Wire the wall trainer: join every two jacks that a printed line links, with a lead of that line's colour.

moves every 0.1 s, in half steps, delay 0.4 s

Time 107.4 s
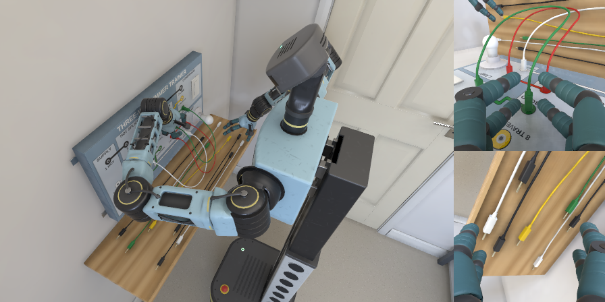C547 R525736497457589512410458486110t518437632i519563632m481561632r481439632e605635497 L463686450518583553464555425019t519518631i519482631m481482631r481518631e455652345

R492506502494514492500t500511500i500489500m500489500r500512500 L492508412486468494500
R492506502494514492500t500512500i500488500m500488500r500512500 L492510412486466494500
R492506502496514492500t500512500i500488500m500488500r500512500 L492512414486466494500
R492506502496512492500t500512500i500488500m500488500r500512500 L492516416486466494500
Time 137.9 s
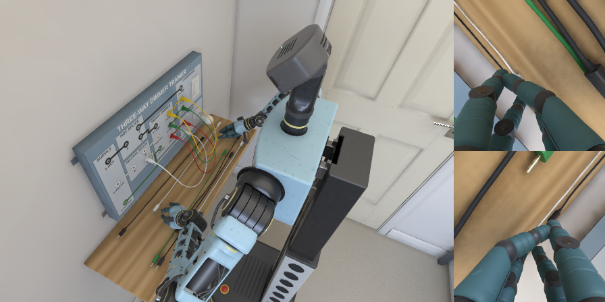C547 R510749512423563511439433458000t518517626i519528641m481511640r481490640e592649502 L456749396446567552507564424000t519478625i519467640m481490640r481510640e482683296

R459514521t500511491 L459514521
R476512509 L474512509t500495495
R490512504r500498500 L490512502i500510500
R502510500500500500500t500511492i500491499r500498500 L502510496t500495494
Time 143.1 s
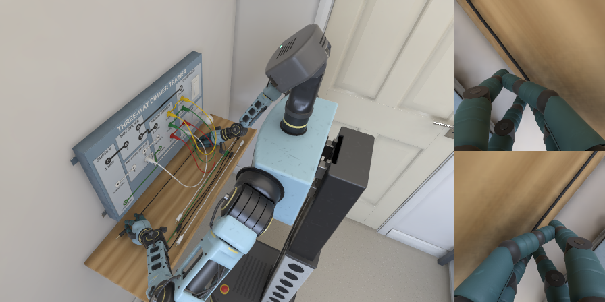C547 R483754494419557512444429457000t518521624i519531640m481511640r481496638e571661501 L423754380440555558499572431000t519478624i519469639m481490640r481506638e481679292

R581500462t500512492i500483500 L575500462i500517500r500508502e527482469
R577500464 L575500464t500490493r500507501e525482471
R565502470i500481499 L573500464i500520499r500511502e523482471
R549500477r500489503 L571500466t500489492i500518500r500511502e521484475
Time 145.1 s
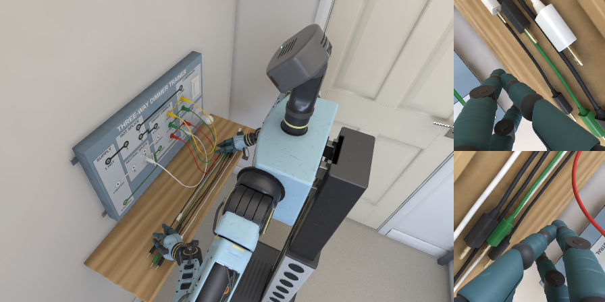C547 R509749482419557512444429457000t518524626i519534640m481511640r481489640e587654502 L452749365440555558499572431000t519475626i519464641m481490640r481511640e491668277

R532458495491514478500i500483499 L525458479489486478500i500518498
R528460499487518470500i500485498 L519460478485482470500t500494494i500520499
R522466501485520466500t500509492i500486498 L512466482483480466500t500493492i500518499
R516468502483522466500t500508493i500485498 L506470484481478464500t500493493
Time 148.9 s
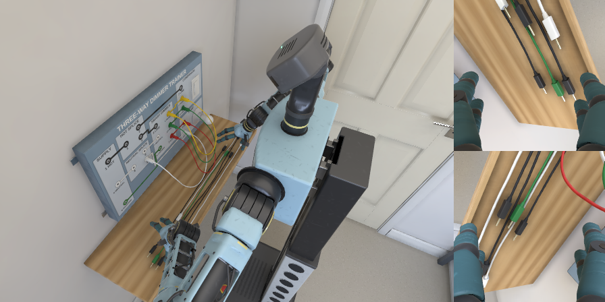C547 R518736482451586514413453486112t519435632i519566631m481563631r481437631e599641500 L458736358458585531542549423111t518563632i519436631m481436631r481563631e486654274

R500502498492512490500t500510500i500489500m500489500r500510500 L496506498496488490500t500490500i500510500m500511500r500489500
R500502500492514490500t500511500i500488500m500488500r500511500 L496506498496488488500t500490500i500510500m500511500r500489500
R498502500494514490500t500511500i500488500m500488500r500511500 L496506496496488488500t500489500i500510500m500511500r500489500
R498504500494514490500t500511500i500488500m500488500r500511500 L496506496494488488500t500489500i500511500m500511500r500489500
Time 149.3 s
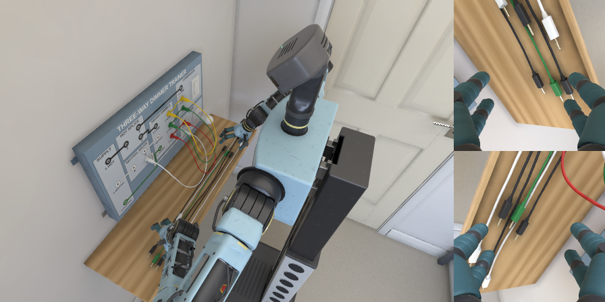C547 R518737482454588515411455490087t519448631i519551631m481549631r481450631e598642500 L458737358459587528546546424083t518549632i519450632m481450631r481549631e485655274

R498504498494512490500t500511500i500488500m500488500r500512500 L496506498494488490500t500488500i500511500m500512500r500488500
R500504500494512490500t500512500i500488500m500488500r500512500 L496508498494488490500t500487500i500512500m500512500r500488500
R500504500494512490500t500512500i500488500m500488500r500512500 L496508498496488490500t500488499i500513499m500513499r500487499
R500504500492514490500t500512500i500488500m500494500r500511500 L496506498496488488500t500493499i500512499m500508499r500494499
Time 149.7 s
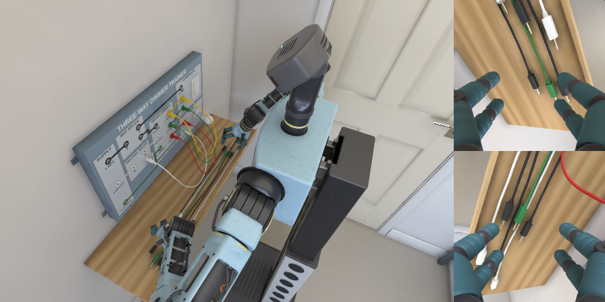C547 R518737482460590514409459498063t519460631i519540631m481537631r481461632e597643501 L457738357463590524553542426061t518538632i519460632m481461631r481538631e485657275

R498504500492514490500t500506500i500494500m500494500r500506500 L496506496496488488500t500496500i500506500m500506500r500494500
R498504500492514490500m500499500 L496506496496488488500t500499500i500502500m500502500r500499500
R498506500494514490500t500506498i500492497m500490497r500510497 L496506498496488488500t500493498i500509497m500510497r500489497
R498506502494514490500t500502500i500498500m500498500r500502500 L496506498496488488500t500499500i500503500m500502500r500498500
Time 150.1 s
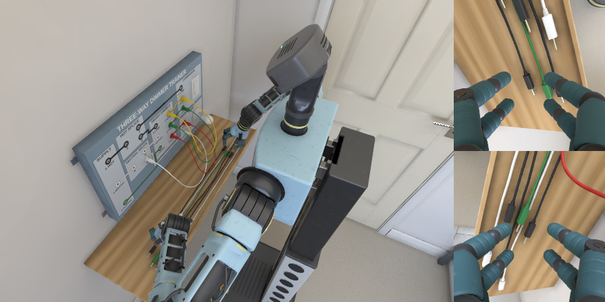C547 R518738482466593514406465505036t519474632i519526631m481524631r481474632e594644502 L456739357467593519561536429033t518522632i519473632m481475631r481524631e484659277

R496508502494514490500 L496508498496488488500t500493498i500511497m500511497r500489497
R494508500492512490500 L496508496496488488500t500503501i500498501m500498501r500502501
R494508500492512490500t500499500 L496508496494488488500m500497501r500503501
R494508498494512490500m500501500r500499500 L496506496494488490500t500504501
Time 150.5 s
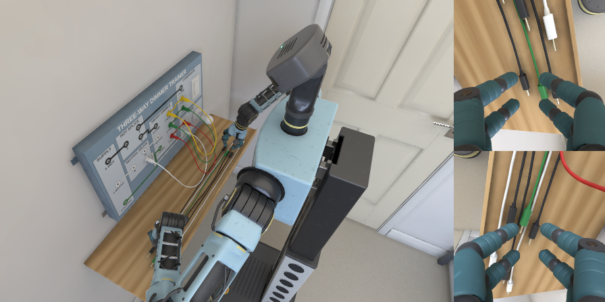C547 R517739483474596512405472516018t519483631i519517630m481516630r481484631e590646502 L455741357474595514569529434017t518516630i519483630m481483630r481517630e483661278

R496510498494514490500 L496506498496488490500
R494510496494514490500 L496506498496488488500
R492510494494514490500 L494508498496488488500
R490510492492514490500 L494508498496488488500
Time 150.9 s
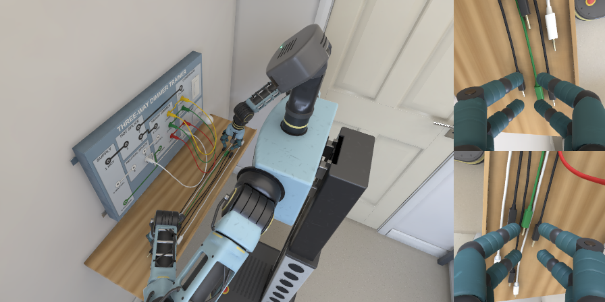C547 R516741483480598510405478524020t519482631i519518631m481517631r481482632e587647503 L455742356480597510575522438018t518517631i519483631m481484630r481516630e482664280

R490510492492514490500 L494508496496488488500
R490512490492514490500 L496506496496488488500
R488512488494514490500e462508503 L496508496494488488500
R488512486494512490500 L496508498494488488500
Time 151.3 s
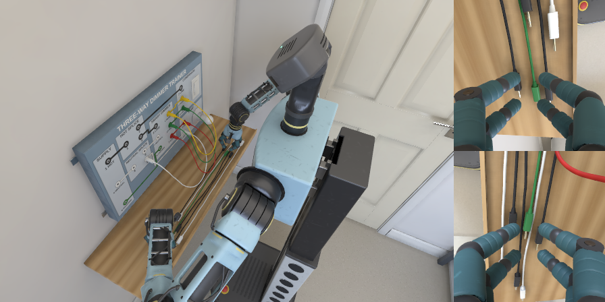C547 R515742482486599508406484531020t519482631i519518631m481518631r481482631e584649504 L454743356485599507580516442020t518518631i519482631m481482631r481518631e481665282

R486510484494512490500 L494508498494488490500
R486510482494512490500 L494506498496488490500
R488508482494512492500 L496506496496488490500
R492506484496508494500
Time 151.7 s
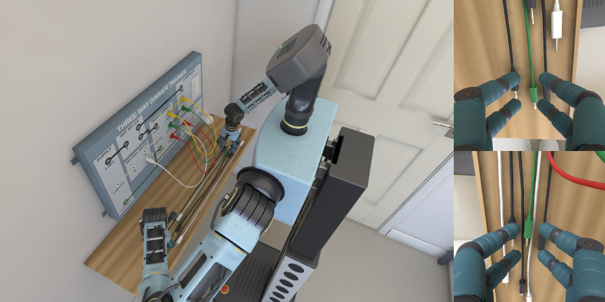C547 R513745480493600504409492540020t519482631i519518631m481518631r481482631e577651504 L453745355492600503585508448020t518518631i519482631m481482631r481518631e480668284

R494504488496506496500 L500502498498494496500
hold
hold
hold
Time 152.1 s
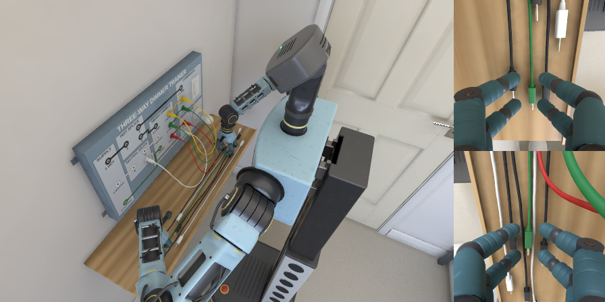C547 R511746478499600502411498546020t519482631i519518631m481518631r481482631e572652504 L452746355498600501589502454020t518518631i519482631m481482631r481518631e479669286

R500514496498500504500t500501500i500499500m500499500r500501500 L504502504t500495500i500504500m500504500r500496500
R500528496496500506500t500506498i500490497m500491497r500510497 L506506510502500498500
R500536496494500504500t500501500i500498500m500499500r500502500 L510510518t500495500i500505500m500504500r500495500
R500530498t500508497i500487495m500487495r500513495 L513512524504500498500t500496500i500505500m500504500r500495500e494510516
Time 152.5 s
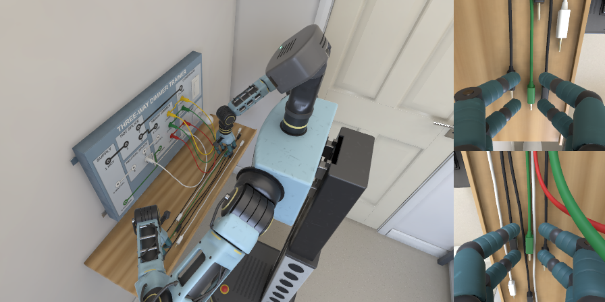C547 R510747477501600500412501548020t519482631i519518631m481518631r481482631e570653504 L452747355500600500590500456020t518518631i519482631m481482631r481518631e479670286

R496520502t500499501i500502501m500502501r500498501 L515514526504500498500t500497499i500505499m500505499r500495499
R490508504r500497501 L515514526t500488495i500518492m500518492r500482492
R486502506 L515518524504500498500t500496499i500506498m500506498r500494498
R486500508r500495501 L513520522t500490496i500514493m500514493r500486493
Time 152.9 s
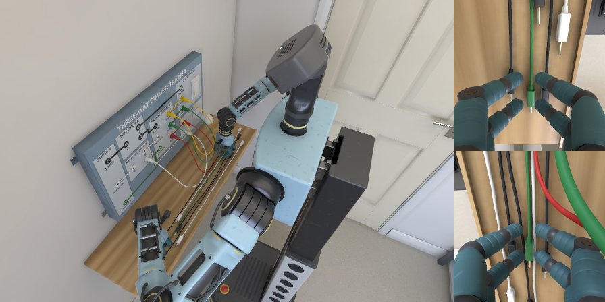C547 R510751476499600498412500548011t519485630i519513630m481513630r481487630e570655503 L452747356500600500590500456012t518513631i519485631m481485631r481514631e479671287

R490500506r500497501 L510524514t500504502i500495503m500496503r500505503
R494500504502500504500 L506524508
R500502502506500510500i500501500 L502520502r500505502
R502504500510500518500 Li500497501
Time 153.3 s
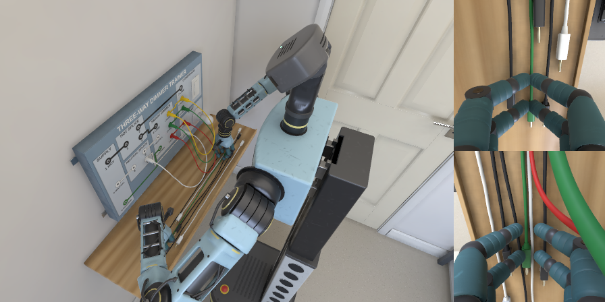C547 R509753477499600497412501548013t519485631i519514631m481514630r481486630e568656503 L454750361501600502590500456000t518507629i519494628m481494628r481506629e478673290

R504506498513500524500r500502500 L502506500
R504508498513500526500r500503500 L502504500m500499500
R504508498509500520500
Rr500503501
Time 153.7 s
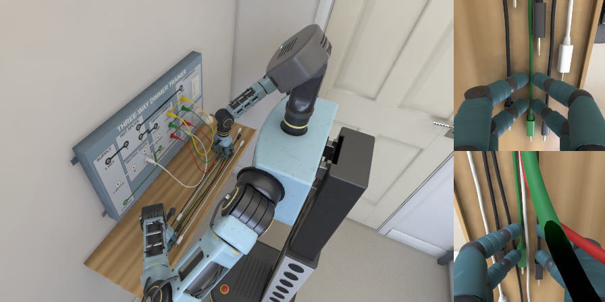C547 R507753477496600499412497548014t519485631i519515631m481515631r481482631e569656503 L456754363502600503590500456004t518510631i519490631m481490631r481510631e478676292

R504508498r500503501
R506508498
R512506494
R516500490r500499500
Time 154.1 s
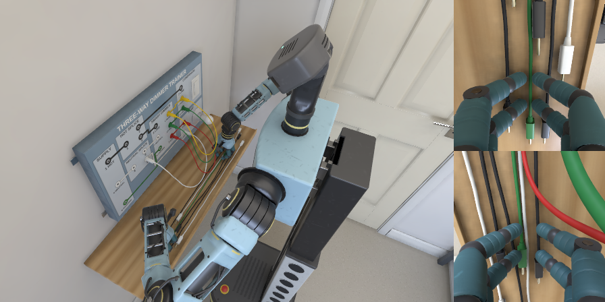C547 R508753477485599505414484548015t519485631i519516631m481515631r481483631e572656503 L456755363502600503590500456005t518511631i519489631m481489631r481511631e478676292

R520498489
R518498488 Lm500498501
R514500492r500498500
R506500496498500498500 Lm500498501
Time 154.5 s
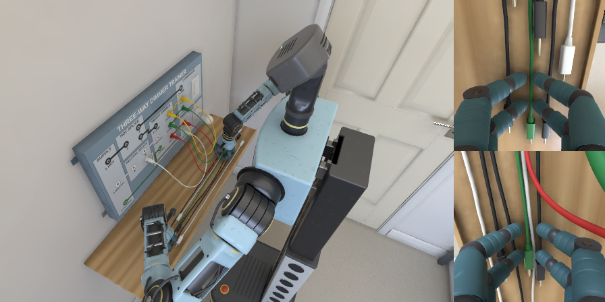C547 R509754477483598506414482548015t519485631i519516631m481515631r481487631e574656503 L456755363502600503590500456005t518511631i519489631m481490631r481511631e478676292

R502504500490500488500 Lr500499501
R498504502481500477500r500498501 Lm500497501
R498506502479500475500
R498504500482500482500
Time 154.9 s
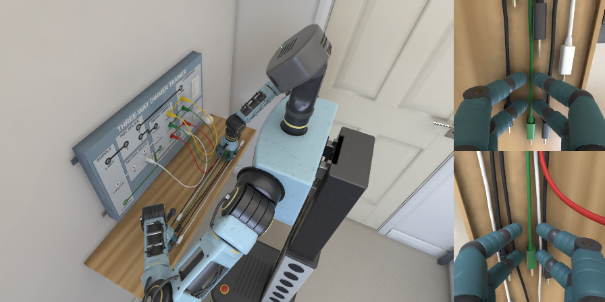C547 R512754475483598506414482548015t519485631i519516631m481515631r481486631e575656503 L456755363502600503590500456005t518511631i519489631m481490631r481511631e478676292

R498504500r500496501
hold
hold
hold
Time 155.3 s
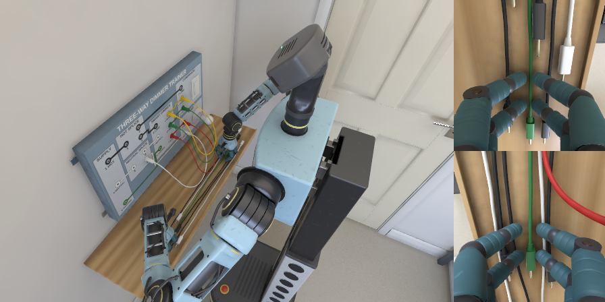C547 R512755475494600497413496549015t519485631i519516631m481515631r481486631e572656503 L456755363502600503590500456005t518511631i519489631m481489631r481510631e478676292

Rr500496502 L500500500500500500500r500501500
R502502498m500501501
Ri500501501
Rr500495502 Lm500499500
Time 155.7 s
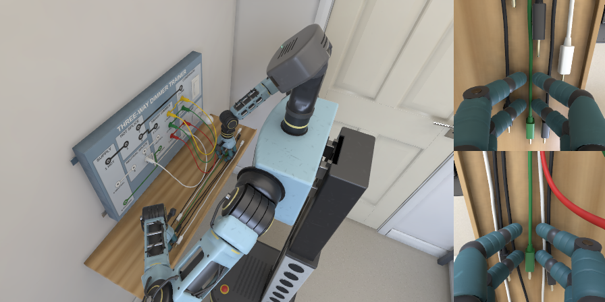C547 R511755475496600494413500549014t519485631i519515631m481515631r481486631e571656503 L456755363502600503590500456005t518511631i519489631m481489631r481510631e478676292

hold
Rr500495501
hold
Rm500502500r500495501 Lm500501500
Ri500501500 Lt500502500i500499500m500499500r500502500
Lt500508500i500492500m500493500r500510499
Rm500502501 Lt500508500m500492500r500511499
L500502498502500500500m500492500r500508500
Lm500494500r500502500
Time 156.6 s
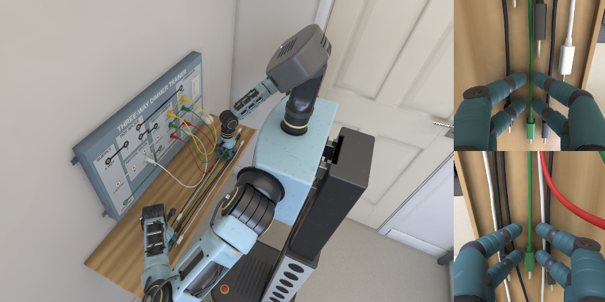C547 R511754475496600494413500549014t519485631i519515631m481515631r481484631e571656503 L456755363502600503590499456005t518511631i519489631m481488631r481511631e478676293

Lm500495500
hold
hold
Lm500498501r500499501
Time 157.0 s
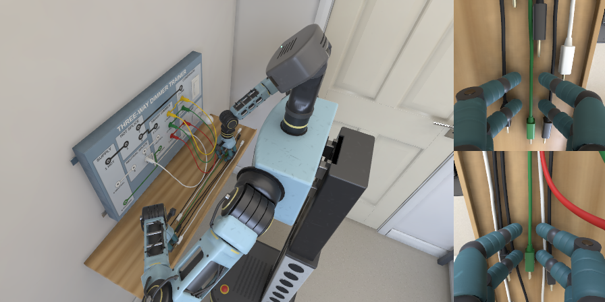C547 R511754475497600494413500549015t519485631i519515631m481516631r481484631e571656503 L456755363502600503590500456020t518518631i519482631m481483631r481520631e478676292

L500500498
Rr500497501 L498500494
L494500486r500499500
L489500474m500500501r500499500
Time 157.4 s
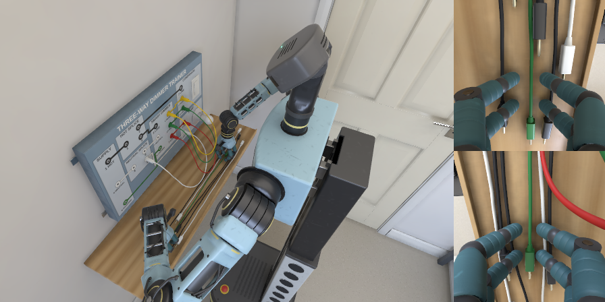C547 R511754475496600494413500549015t519485631i519516631m481516631r481484631e571656503 L456755363502600503590500456022t518519631i519481631m481479630r481520631e478676292

L485500468m500501501
L485500468
Rm500501500r500498501 L487502472m500501500
L489504474m500501500r500501500
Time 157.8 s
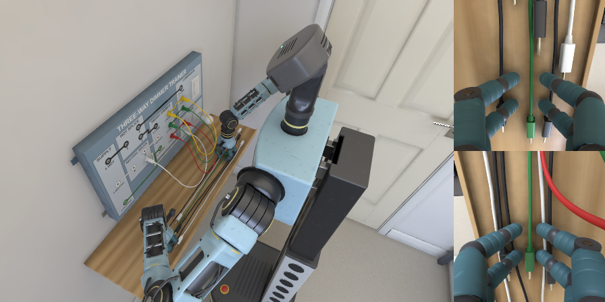C547 R511754475496600494413500549015t519485631i519516631m481516631r481484631e571656503 L455755362502600503590500456022t518519631i519481631m481478631r481519631e478675292

L491504478
L494504486
hold
hold
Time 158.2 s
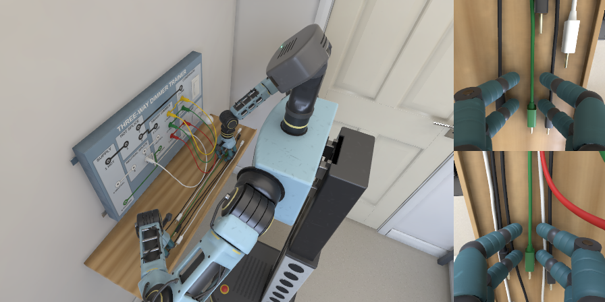C547 R511754475496600494413500549015t519485631i519516631m481516631r481484631e571656503 L453755357502600504590500456022t518519631i519481631m481480632r481518631e479673289

Ri500499500
hold
Rt500505500i500495500m500496500r500504501 Lt500495500i500505500m500505500r500495500
Ri500495500m500495500r500505500
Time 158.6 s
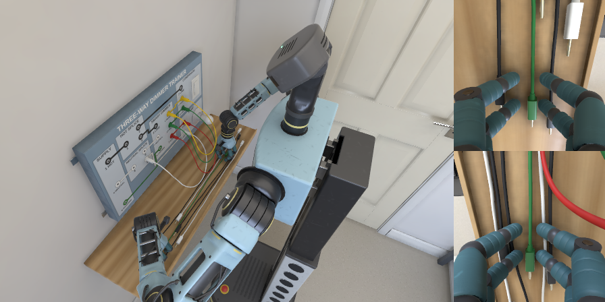C547 R511754475497600494413500549015t519485631i519516631m481516631r481484631e571656503 L451755354502600503590500456022t518519631i519481631m481481631r481519631e479672288

Rt500505500i500495500r500505500 Lt500495500i500505500m500505500r500495500
Rt500505500i500495500m500495500r500506500 Lt500495500i500505500m500505500r500495500
Rt500505500i500495500m500500499r500501500 Lt500495500i500505500m500505500r500495500
Rt500505500i500495500m500500499 Lt500495500i500505500m500505500r500495500
Rt500505500i500495500r500501499 Lt500495500i500505500m500506500r500495500
Rt500506500i500494500 Lt500495500i500505500m500501500r500499500
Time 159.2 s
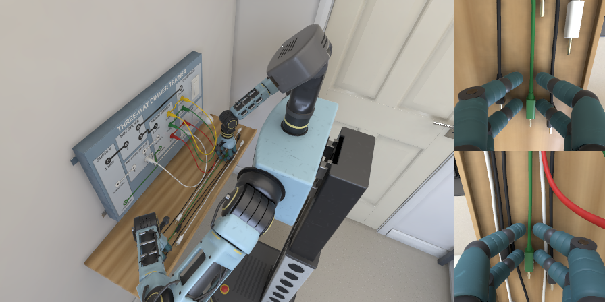C547 R512754475497600494413500549005t519490631i519511631m481513631r481486632e571656503 L451755354501600503590500456012t518514631i519486631m481485631r481515631e479672288

Rt500506499i500493499m500501500 Lt500499500i500502500m500503499r500497499
Rt500505498i500493497m500497499r500505499 Lt500496498i500507497m500510496r500490496
Rt500510495i500485493m500488496r500513496 Lt500491496i500514493m500518493r500483493
Rt500515492i500478488m500481492r500520492 Lt500487493i500520489m500523489r500478489
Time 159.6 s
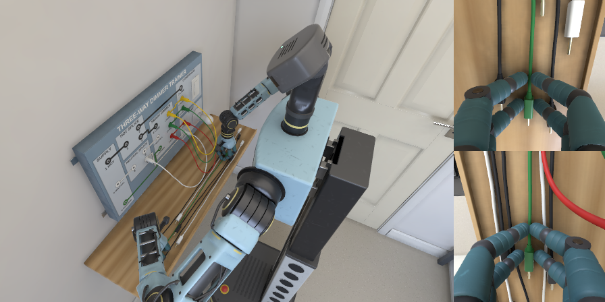C547 R512754475497600494413500549000t519494632i519507632m481513631r481486631e571656503 L451754354501600503590500456000t518508631i519492631m481486632r481512632e479671288

Rt500516491i500477487m500480491r500520491
Lm500522490
hold
hold
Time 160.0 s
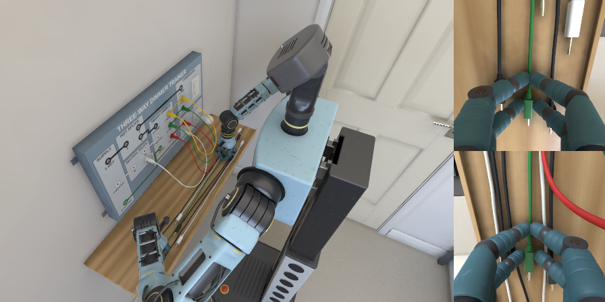C547 R512755475497600494413500549000t519495632i519507633m481512630r481488631e571656503 L451755354501600503590500456000t518506631i519493631m481487631r481511631e479672288

R500500500t500514492 L502502500
R500494500 L502496500
R500484500 L502486500
R502472500 L504474500
R504466498 L504466500
R504474498 L504474500
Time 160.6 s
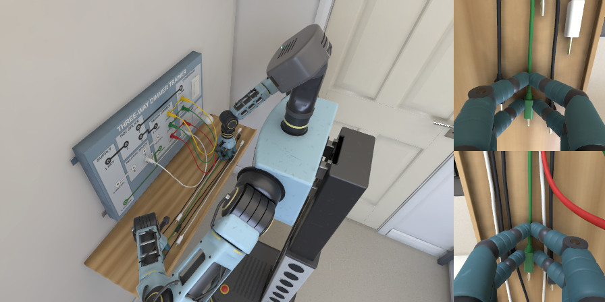C547 R511755475497600494413500549000t519496631i519507632m481511630r481488631e571656503 L451755354501600503590500456000t518505630i519494631m481488631r481511631e479672288

hold
R500496500 L500496498
hold
hold
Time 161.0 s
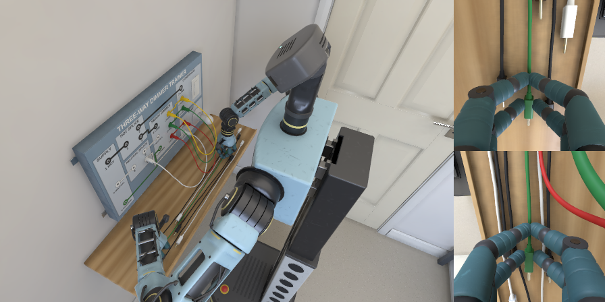C547 R512750475496600494413500549000t519496631i519506632m481511630r481488631e573654503 L451751354502600503590500456000t518505630i519494631m481488631r481511631e479670287

L502498500
hold
hold
hold
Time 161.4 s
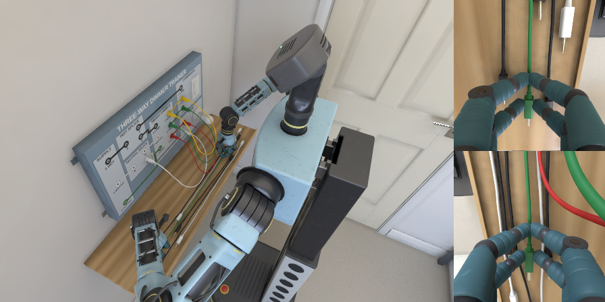C547 R511749475496600494413500549000t519496631i519506632m481511630r481488631e573654504 L451750354502600503590500456000t518505630i519494631m481488631r481511631e479669286

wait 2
R512496492500494500500 L498492500500504500500
R524492485500486502500 L492480504500510500500
R541486467500474502500 L482460510502522502500
R551480449502466504500 L472440515504532502500
R546474429502458504500 L466428519504540502500
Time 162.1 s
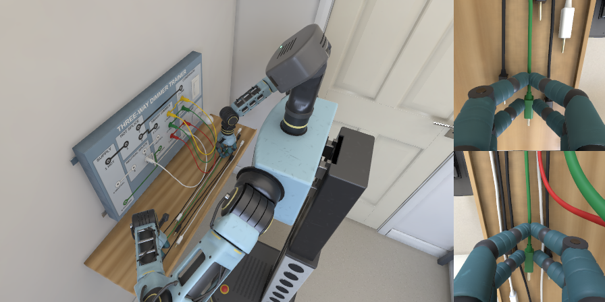C547 R511749475496600494413500549000t519496631i519506632m481511630r481488631e574654504 L451750354502600503590500456000t518505630i519494631m481488631r481511631e479669286

R532472413502454504500m500482491 L461424521504544502500
R509470400500450504500 L463428521504546502500
R489470392500450504500 L465432521504548502500
R471466385500450506500e418528492 L467440523504548502500
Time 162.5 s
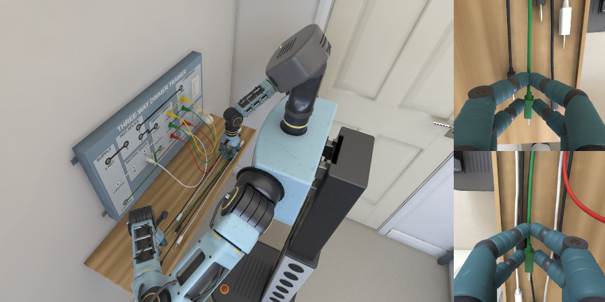C547 R516748471496600494407499538000t519496631i519506632m481511630r481488631e577653504 L449744356502600504585501447000t518505630i519494631m481488631r481511631e478668286

R457462381500450506500e396530485 L471448523504548502500
R443458381500450506500e379528477 L477458523504548504500
R435454384500450504500t500508496i500486493m500490496r500511496e371526465 L481464524504548504500
R425450390500450506500t500504498i500493496m500496499r500505498e369516455 L485472524504548504500
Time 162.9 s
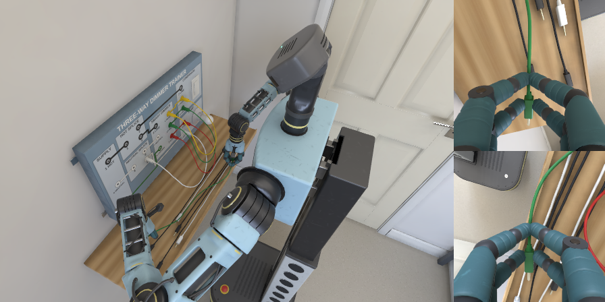C547 R519742453495600493400495508000t519496631i519506632m481511630r481488631e571656503 L442731360502600506566503425000t518505630i519494631m481488631r481511631e473665289

R419444396500450506500t500504498e373504449 L487478524504548502500
R414438408500450506500t500504498i500494497 L493486526504548502500
R410432420500450506500r500506498 L495492526506548502500
R408426438500450506500t500503498 L497498528506548504500
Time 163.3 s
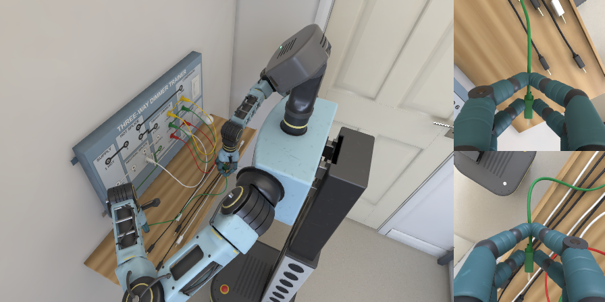C547 R511736436494600492402493482000t519496631i519507632m481511630r481488631e556659500 L438724364502600507546506411000t519505630i519494631m481488631r481511631e471664291

R405424456500450506500i500494497 L497500530506548504500
R404422480500452506500 L499502532504548504500
R406424504500452506500 L499504532504548502500
R405430532500452506500 L501508534504548502500
